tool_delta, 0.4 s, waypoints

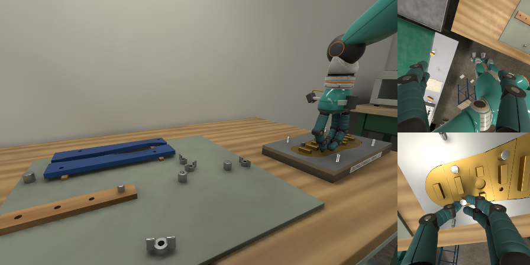R 343 173 485, 1 100 1, 93 -1 36, 3, tips 0 -12 146, 12 11 148, -12 6 146. L -387 -249 -177, 0 100 0, 70 0 72, 126, tips 0 75 145, 12 -74 147, -12 -74 147. Base. Head -46 16. Camera 1068, 0 28 96, 100 0 0

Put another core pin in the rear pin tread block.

R501500504500500500497t500505498i500494498m500501500 L500500500 B500500500
